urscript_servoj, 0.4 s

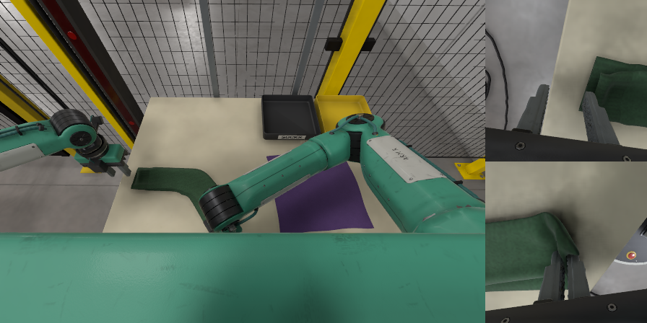R joints 64 8 -105 125 -128 91 -5, 277 60 835, 10 7 -99, -81 -58 -12, 5. L joints 63 77 -84 122 73 -76 49, 430 393 867, -1 1 -100, 4 -100 -1, 39. Torso joints 663. Base. Head 0 58. Camera 122 3 1439, 52 0 -85, 0 -100 0
servoj([1.1240, 0.1314, -1.8250, 2.1879, -2.2372, 1.5835, -0.0832]) # right
rq_move(243) # right
servoj([1.0914, 1.3419, -1.4656, 2.1239, 1.2796, -1.3333, 0.8486]) # left
rq_move(166) # left
set_torso([0.663])
set_base([0.000, 0.000, 0.0000])
set_head([0.0008, 1.0208])

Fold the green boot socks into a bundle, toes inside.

servoj([1.1203, 0.1327, -1.8392, 2.1967, -2.2712, 1.5818, -0.0711]) # right
rq_move(239) # right
set_base([0.000, 0.000, -0.0001])
